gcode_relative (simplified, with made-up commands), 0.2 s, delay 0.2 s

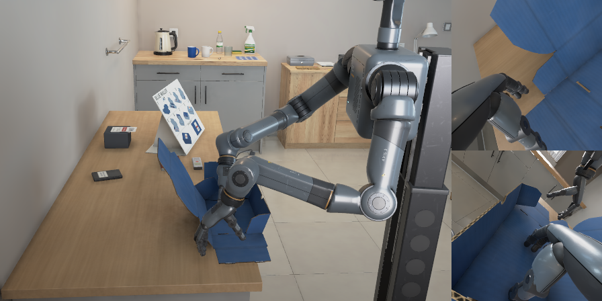R 500 23 818, 6 2 -100, -14 99 1, 79, tips 17 -2 123, 28 93 125, 6 94 125, -17 94 121. L 492 312 853, -26 -10 -96, -96 -12 27, 95, tips 17 9 123, 29 -101 125, 6 -103 125, -18 -103 121. Base. Camera 384 1426 1519, 9 -94 -34, -99 -10 3

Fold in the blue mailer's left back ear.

T1 G91 G1 X0.0 Y0.0 Z0.0 A0.0 B0.0 C0.0 S76.6
T2 G91 G1 X10.7 Y-15.4 Z-1.6 A-2.9 B0.0 C-0.5 S94.9
